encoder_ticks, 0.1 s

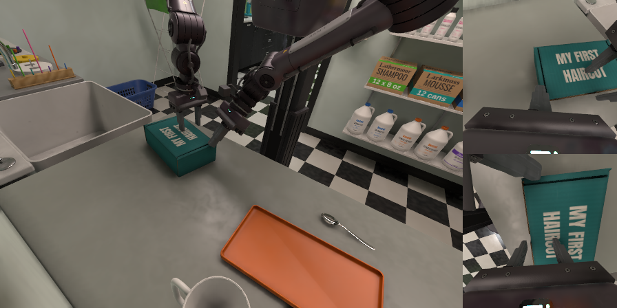R joints 89 6 -123 79 -58 7 76, 468 -16 87, -4 0 -100, 100 -1 -4, 52. L joints 82 39 -131 113 -14 -49 122, 467 109 86, 60 -15 -78, -25 -97 0, 0. Torso joints 936. Base. Camera 817 527 475, -57 -54 -62, -74 67 9
3063,2113,654,2947,1385,2129,2909,52,2986,2495,558,3332,1889,1490,3439,0,936,0,0,2048

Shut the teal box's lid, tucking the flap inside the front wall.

3057,2109,652,2937,1385,2136,2904,52,2984,2494,558,3329,1886,1490,3441,0,936,0,0,2048
